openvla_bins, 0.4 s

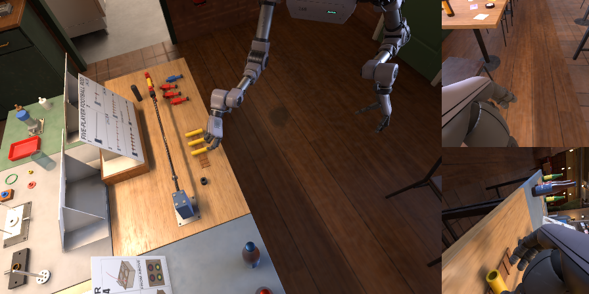R -58 -18 1199, -52 64 57, 32 76 -56, 39, tips 15 20 124, 23 74 126, 5 74 125, -11 40 66, -27 38 60. L 675 -118 1156, -40 58 71, -68 -71 20, 96, tips 15 12 123, 26 -105 124, 5 -106 125, -16 -106 122, -40 -102 103. Base. Camera 1873, -11 -56 -82

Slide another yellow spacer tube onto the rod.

125 132 131 128 128 128 102 128 128 128 128 128 128 128 128 128 128 128 128 128 128 128 128 128 128 128 128 128 255 128 128 128 128 128 128 128 128 128 128 128 128 128 128 128 128 128 128
